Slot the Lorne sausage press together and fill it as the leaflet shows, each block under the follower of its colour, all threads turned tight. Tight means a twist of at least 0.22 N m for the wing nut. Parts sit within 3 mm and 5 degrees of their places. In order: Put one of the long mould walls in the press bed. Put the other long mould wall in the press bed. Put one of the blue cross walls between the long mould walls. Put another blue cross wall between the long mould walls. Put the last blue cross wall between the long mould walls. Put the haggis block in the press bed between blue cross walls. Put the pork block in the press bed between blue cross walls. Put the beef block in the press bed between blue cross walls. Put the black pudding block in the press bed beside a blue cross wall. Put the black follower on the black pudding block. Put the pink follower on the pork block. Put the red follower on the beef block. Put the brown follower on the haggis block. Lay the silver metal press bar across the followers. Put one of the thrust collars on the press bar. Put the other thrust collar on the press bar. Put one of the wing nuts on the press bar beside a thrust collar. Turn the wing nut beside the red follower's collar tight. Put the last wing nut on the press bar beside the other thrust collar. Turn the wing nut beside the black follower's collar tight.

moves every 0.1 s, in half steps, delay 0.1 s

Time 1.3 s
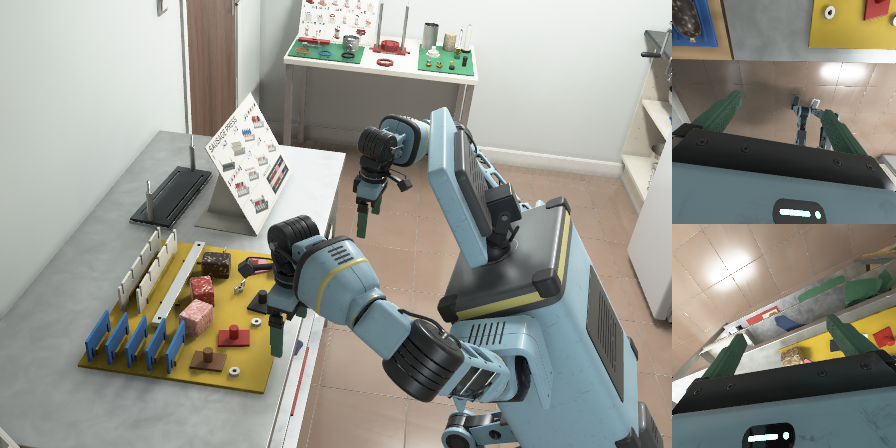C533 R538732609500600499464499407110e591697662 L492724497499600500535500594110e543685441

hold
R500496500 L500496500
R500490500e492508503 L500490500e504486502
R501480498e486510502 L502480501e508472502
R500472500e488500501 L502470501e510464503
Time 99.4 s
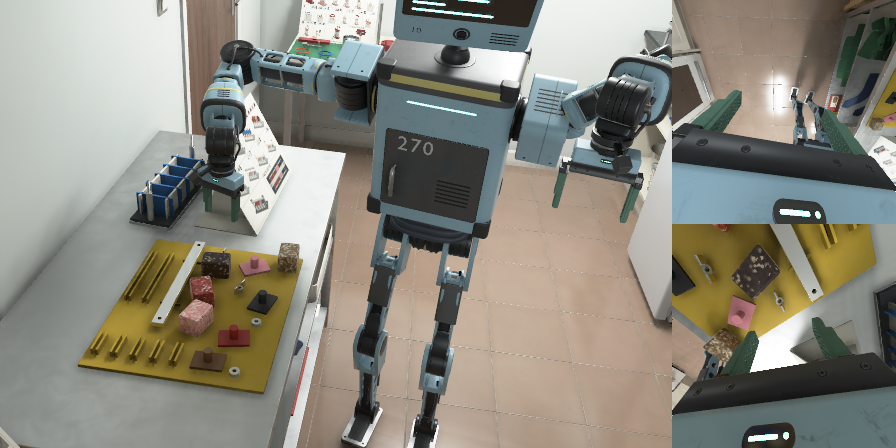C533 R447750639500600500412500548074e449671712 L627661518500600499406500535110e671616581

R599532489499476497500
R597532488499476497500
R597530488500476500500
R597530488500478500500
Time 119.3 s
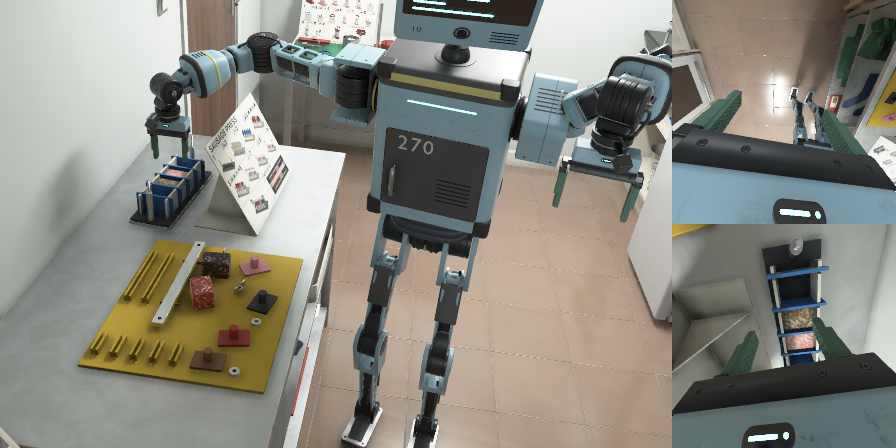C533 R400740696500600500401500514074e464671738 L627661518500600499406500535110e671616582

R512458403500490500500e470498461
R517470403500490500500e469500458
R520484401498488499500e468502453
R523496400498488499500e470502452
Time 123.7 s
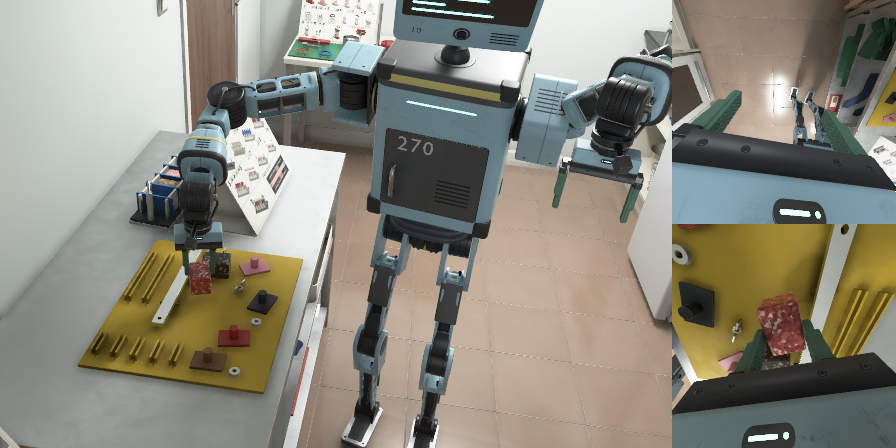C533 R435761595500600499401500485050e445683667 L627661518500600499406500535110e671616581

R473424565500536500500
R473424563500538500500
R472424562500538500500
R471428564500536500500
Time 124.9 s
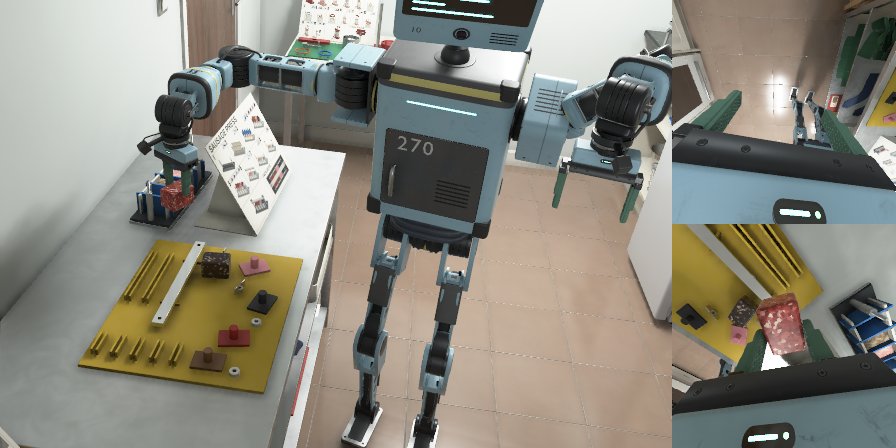C533 R416730638500600499424500564050e447671707 L627661518500600499406500535110e671616581

R473498565502536501500
R471500564502536501500e514506536
R471500564500536500500
R473498565500536500500
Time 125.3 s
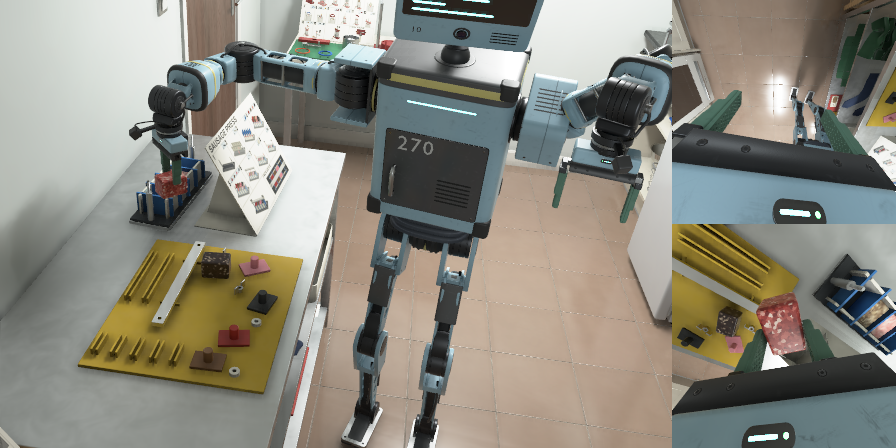C533 R410730652500600500445500583050e450671716 L627661518500600499406500535110e671616581

R473500565502538501500
R473498563499538502500
R473498565500536500500
R473498565502536501500
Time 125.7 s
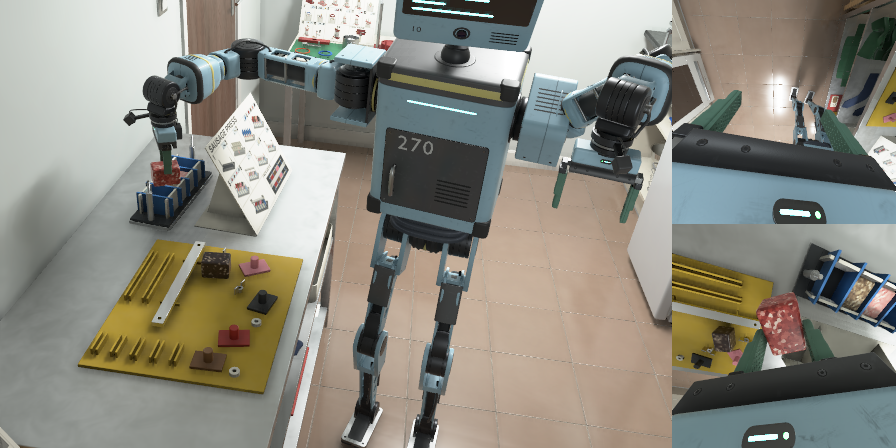C533 R403730666499600500471500596050e454671724 L627662518500600499406500535110e671616581

R471498564502536501500
R471498564500536500500
R473500565500536500500
R473510565499536502500
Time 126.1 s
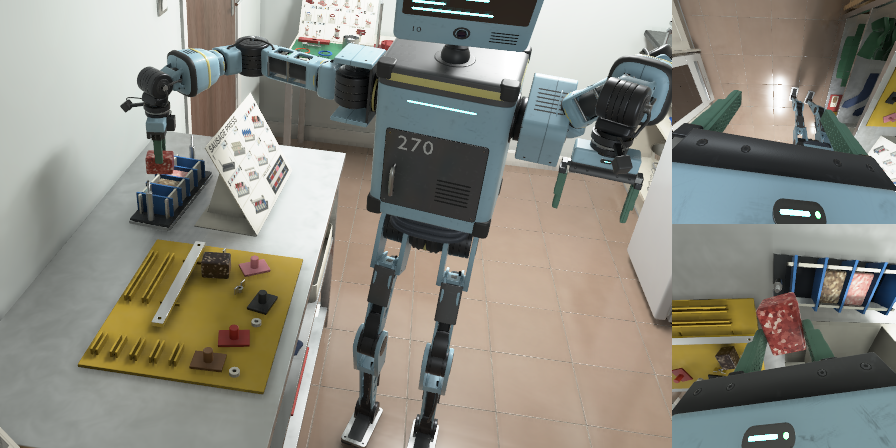C533 R397730680500600500498500600050e457671728 L627661518500600499406500535110e671616581

R474526561501534503500e506508510
R479556548502526501500e502512501
R486582529500518500500e496512494
R494576513
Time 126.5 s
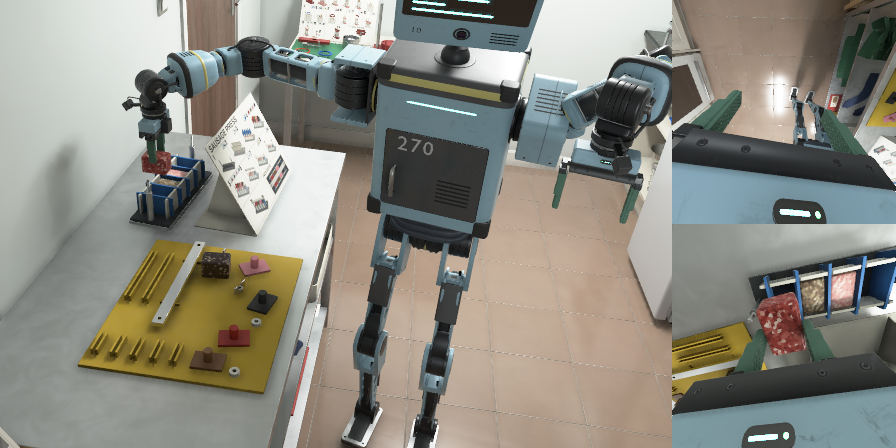C533 R392740692500600501521499598050e458672730 L627662518500600499406500535110e671617581

R498554504
R502528501
hold
hold
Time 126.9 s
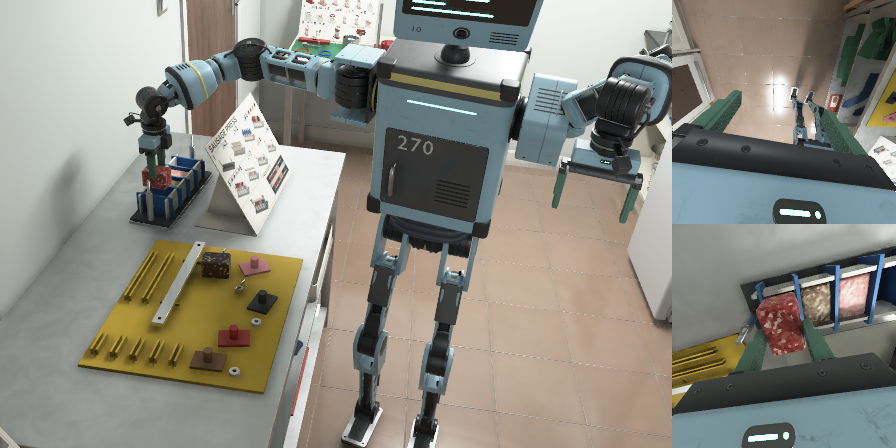C533 R391750693500600500523500597050e457673728 L627662518500600499406500535110e671616581

hold
R504510502499504502500
R506520501497506501500
R504520500
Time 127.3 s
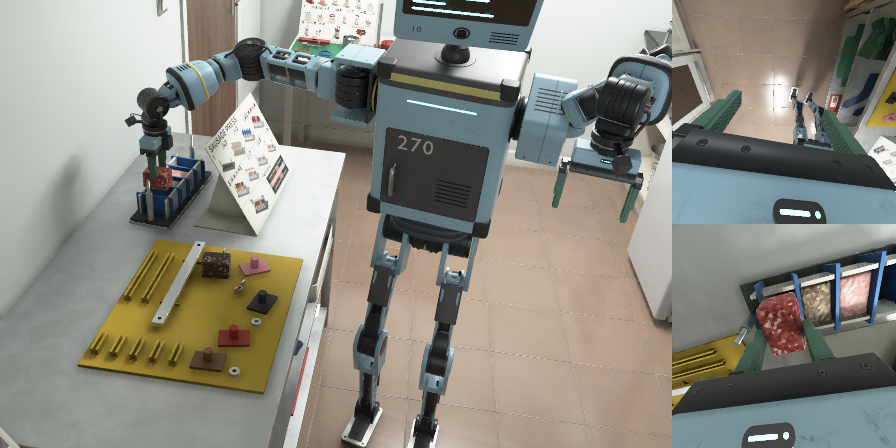C533 R392752693499600500525500597050e457673728 L627661518500600499406500535110e671616581

R501516498
R500516500
R500520500
R500528500
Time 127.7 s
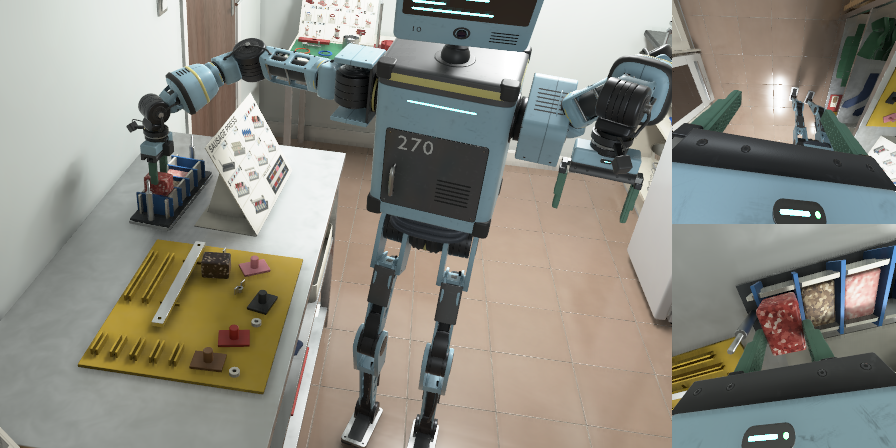C533 R392756693499600499526501597050e456674728 L627661518500600499406500535110e671616581

R502534501
R500534500
R500528500
R500514500
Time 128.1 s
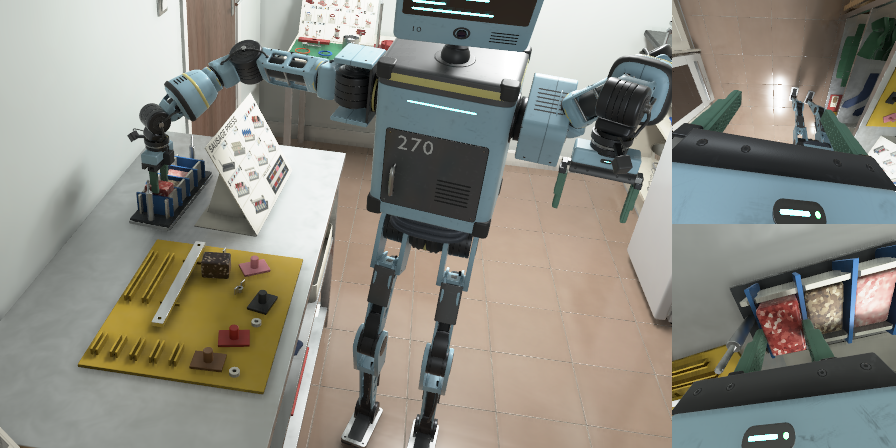C533 R392763693499600499526501597050e455674725 L627661518500600499406500535110e671616581

hold
hold
R502500501500500500511
hold
hold
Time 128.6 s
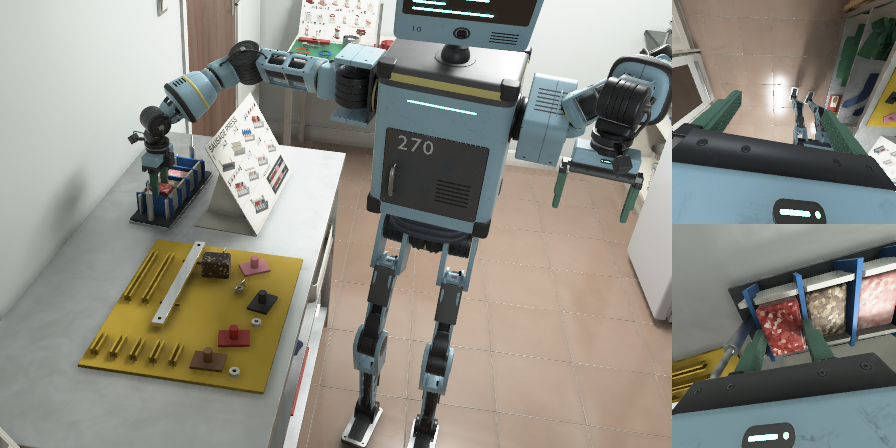C533 R392765693499600499526501597054e454674724 L627661518500600499406500535110e671616581

hold
R500496500
R500474500
R500450500e514500522
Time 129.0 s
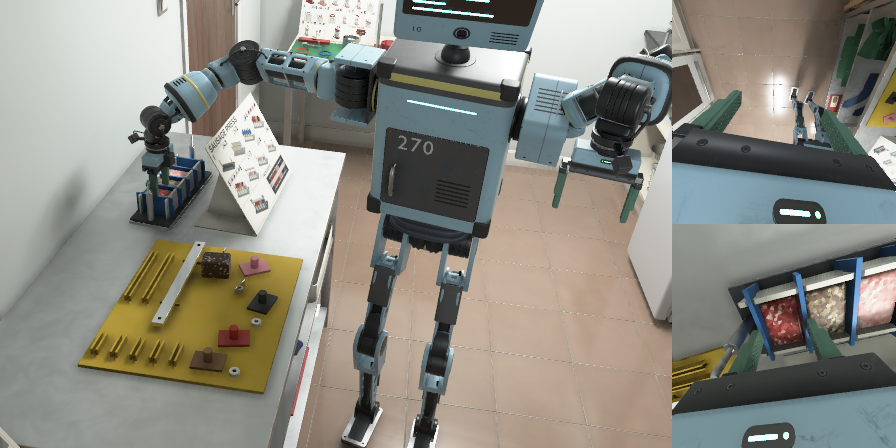C533 R392764693500600499526501597061e454674724 L627662518500600499406500535110e671616581

R500436500e516502526
R500430500500500500513
R499418497
R503410490
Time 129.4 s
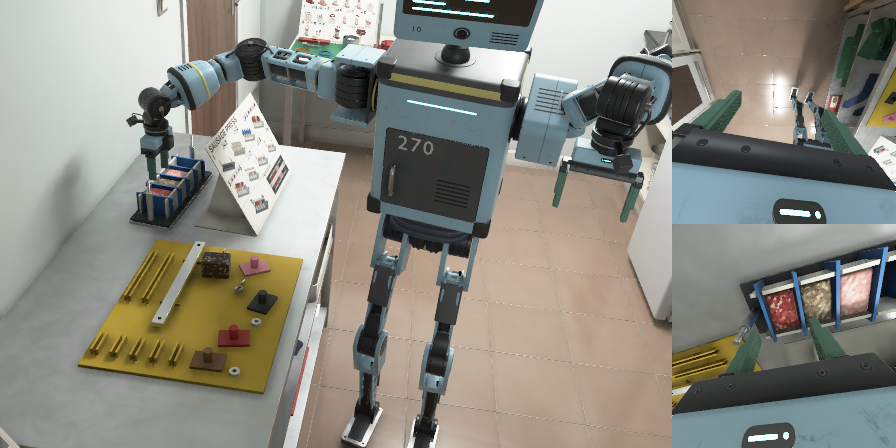C533 R392748693499600499526501597073e457674729 L627661518500600499406500535110e671616582

R514416462500498500500
R526436435500494500500
R534464412501492498500e486502479
R538488401501492498500
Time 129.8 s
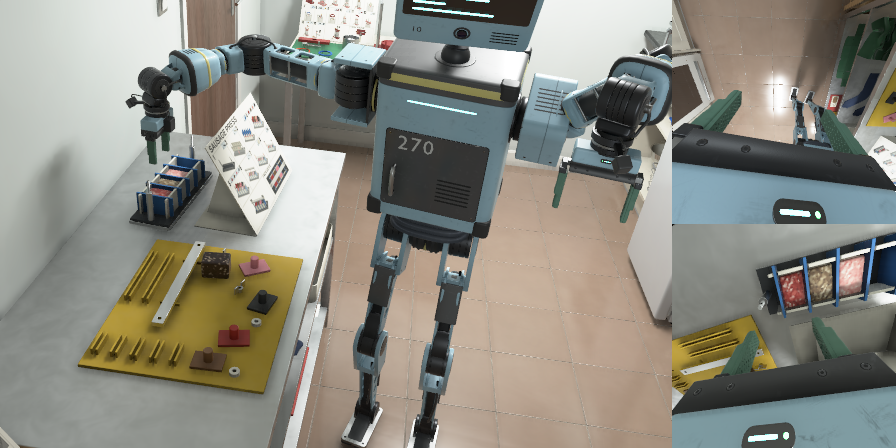C533 R396732683499600499523501597074e458671731 L627661518500600499406500535110e671616581

R540498397500490500500
R542504398500490500500
R544510401500490500500
R549520406501490498500
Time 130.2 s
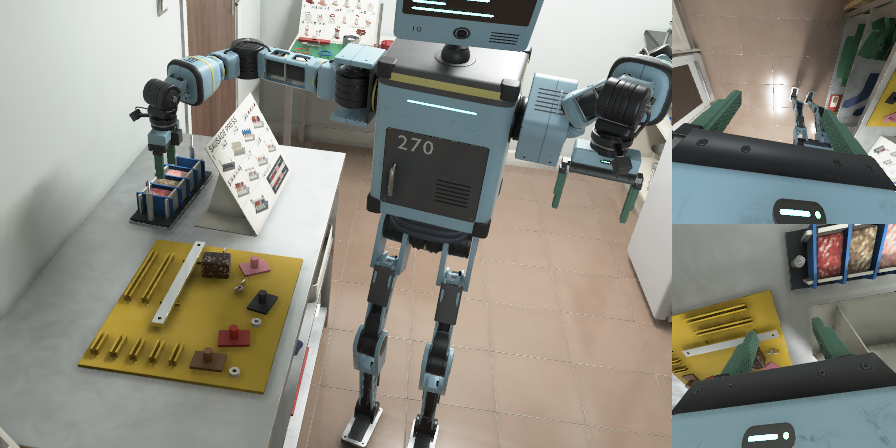C533 R405732661499600500516500599074e454671723 L627662518500600499406500535110e671616581

R556534414498492499500
R560548423498492499500
R562556433500492500500
R564562438500492500500
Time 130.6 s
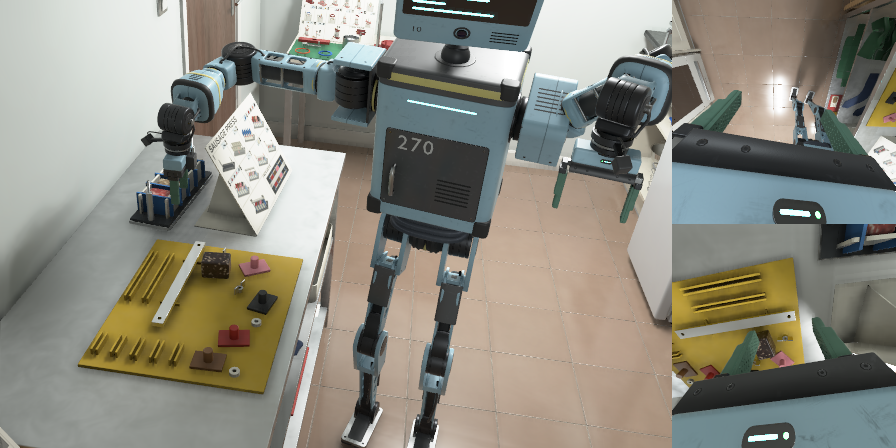C533 R418740642500600500509500600074e449671713 L627661518500600499406500535110e671616581

R563564440498492499500
R563564440500492500500
R565564441500492500500
R561560443498492499500
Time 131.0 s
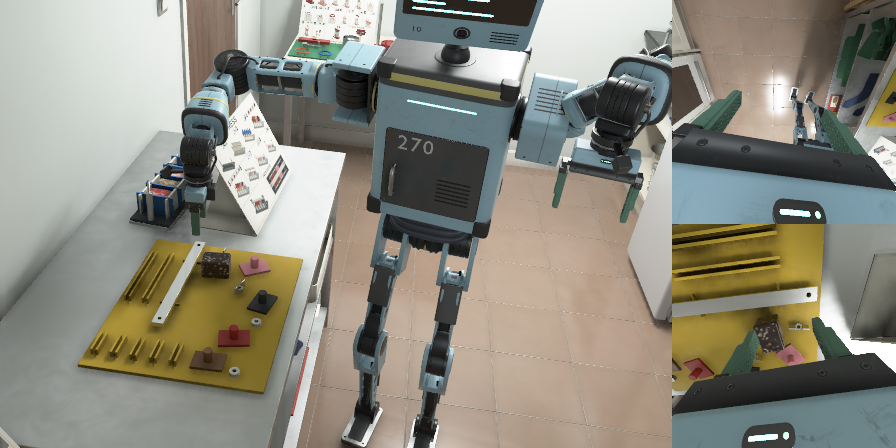C533 R432755629499600500503500600074e446674702 L627661518500600499406501535110e671616581

R550548453498494499500
R537534467500496500500e494508457
R519518485500496500500
R505504494
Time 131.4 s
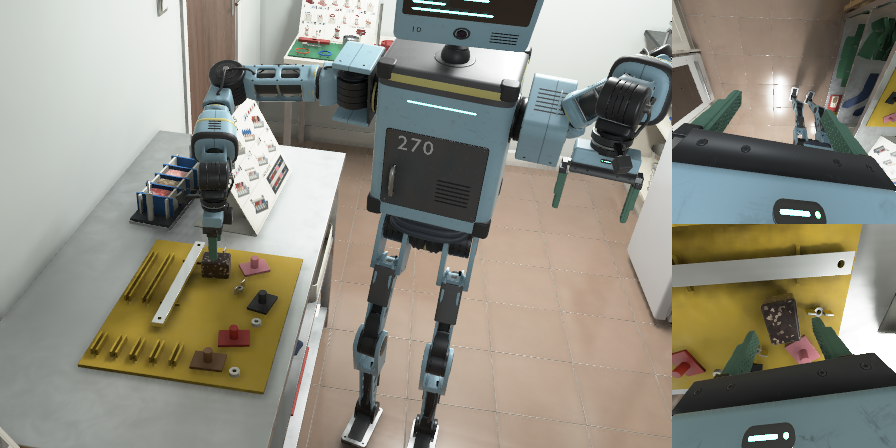C533 R442764620500600500499500600074e444677691 L627662518500600499406500535110e671616581

hold
hold
R502518501498504499500
R504534502496508500500
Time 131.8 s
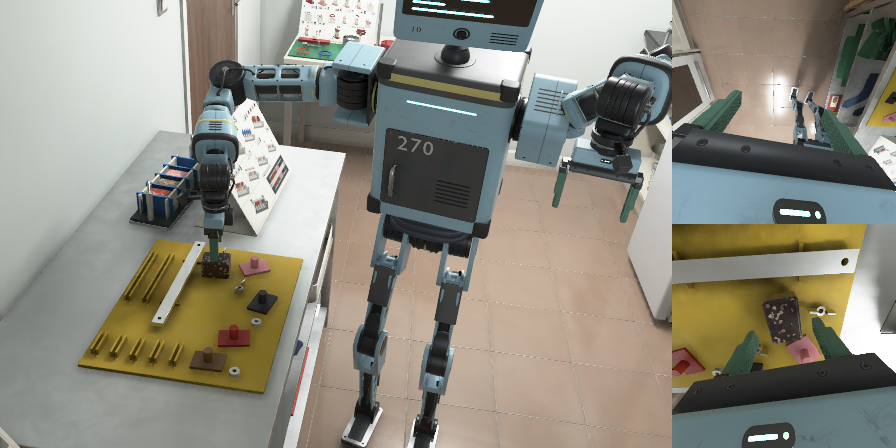C533 R443765620500600500499500600074e444677690 L627661518500600499406500535110e671616581

R504538502497506501500
R500532500
R498518499
R500506500
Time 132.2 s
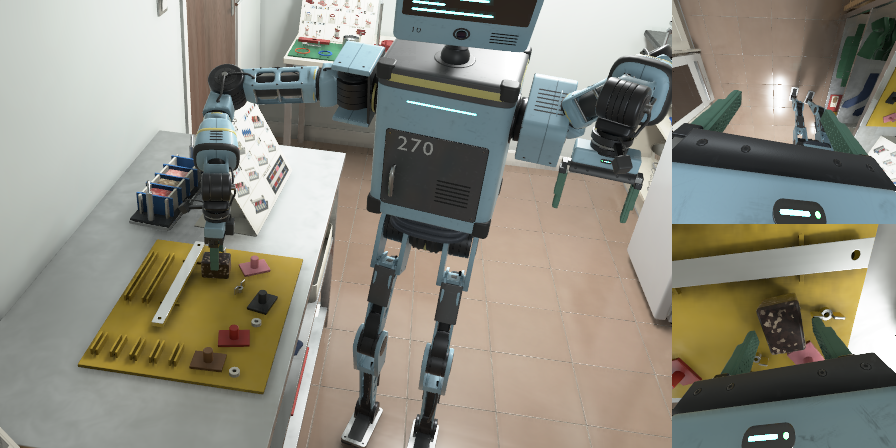C533 R443772620500600498502502600074e444680688 L627661518500600499406500535110e671616581

hold
R502500501500500500474
hold
R500500500
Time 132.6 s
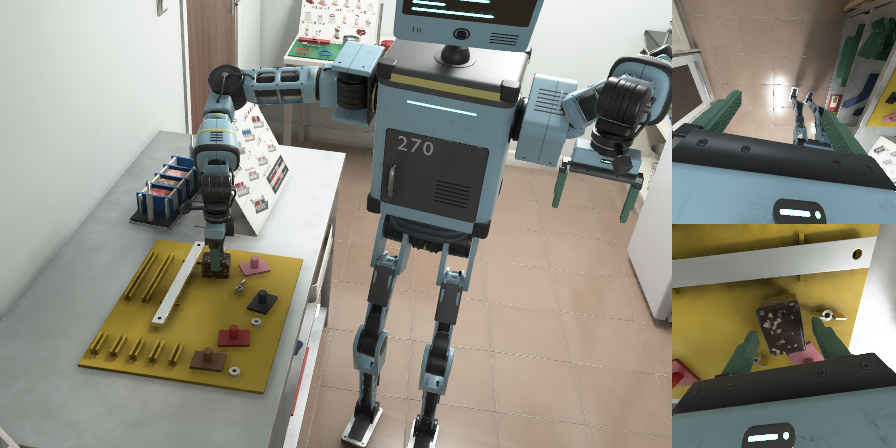C533 R443773620500600498502502600066e444680688 L627661518500600499406500535110e671616581

hold
R500496500
R497474501
R492446503500502500496
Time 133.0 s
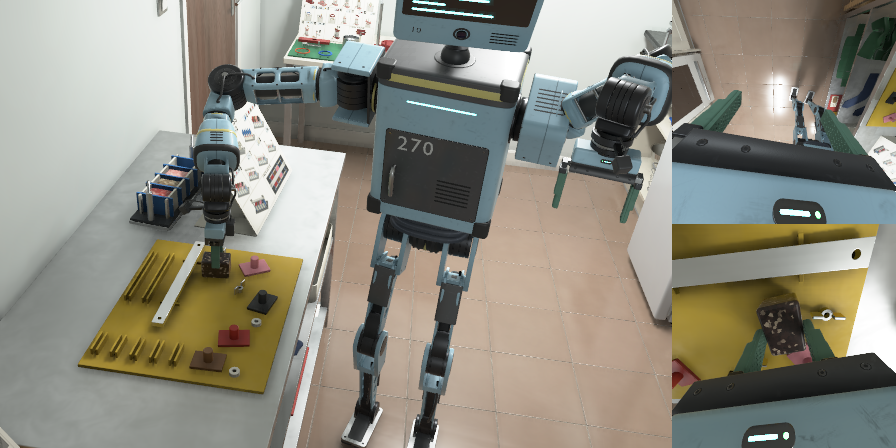C533 R443772620500600499502501600051e444680688 L627662518500600499406500535110e671616581

R481426511
R470412521
R461406525500502500500
R458406526
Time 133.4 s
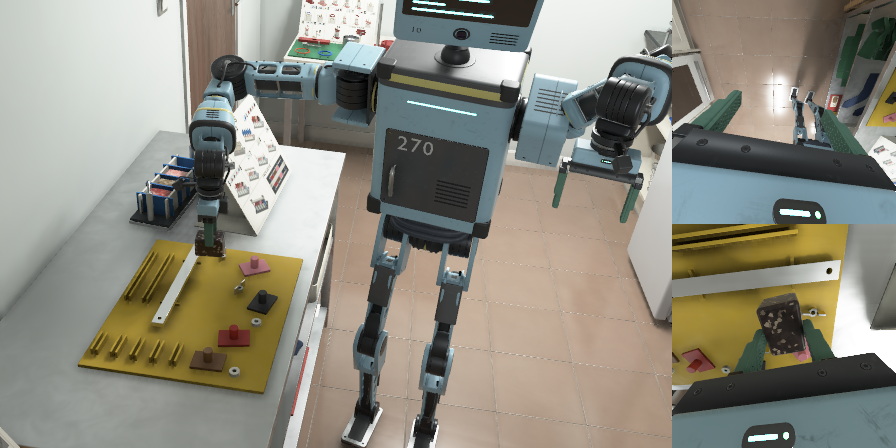C533 R438755623500600498503502600050e444676696 L627661518500600499406500535110e671616581

R455408532501502498500
R451412536
R442430549500504500500
R434450561502506501500
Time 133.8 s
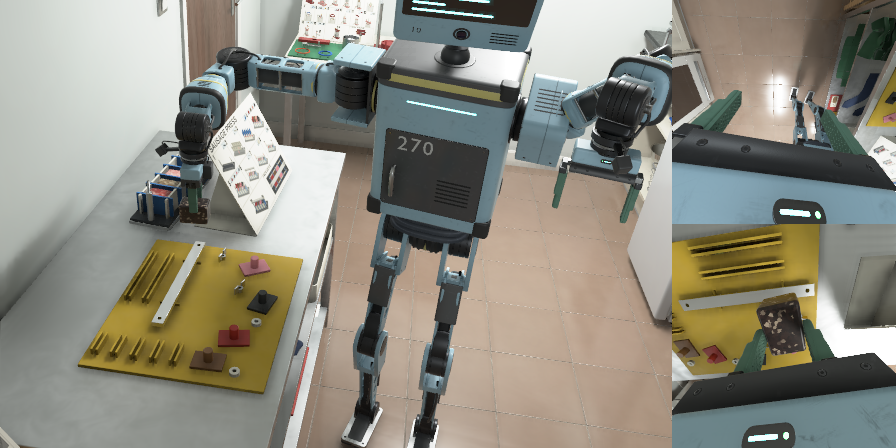C533 R427735631500600498505502600050e446672705 L627661518500600499406500535110e671616581

R429472572
R428488578500504500500
R429496581500506500500e514502536
R430498579502506501500e513506529
